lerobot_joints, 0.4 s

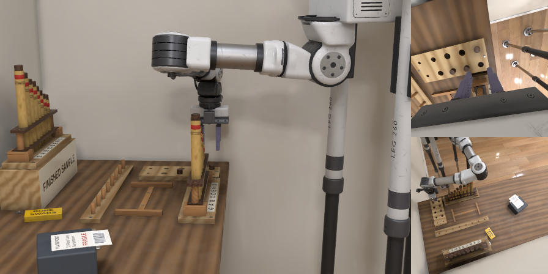R joints 6 95 103 121 92 76 -17, 416 -372 848, 0 0 -100, -94 33 0, 34. Torso joints 655. Base. Camera 898 1299 1308, -26 -93 -24, -96 27 -1
{"j1.pos": 5.7, "j2.pos": 95.5, "j3.pos": 103.2, "j4.pos": 120.9, "j5.pos": 92.0, "j6.pos": 75.9, "j7.pos": -16.9, "grip.pos": 31, "t1.pos": 654.5, "forward.pos": 0.0, "left.pos": 0.0, "turn_left.pos": 0.0}

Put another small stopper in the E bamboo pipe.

{"j1.pos": 13.0, "j2.pos": 91.9, "j3.pos": 106.4, "j4.pos": 114.5, "j5.pos": 95.4, "j6.pos": 74.1, "j7.pos": -18.6, "grip.pos": 31, "t1.pos": 654.6, "forward.pos": 0.0, "left.pos": 0.0, "turn_left.pos": 0.0}
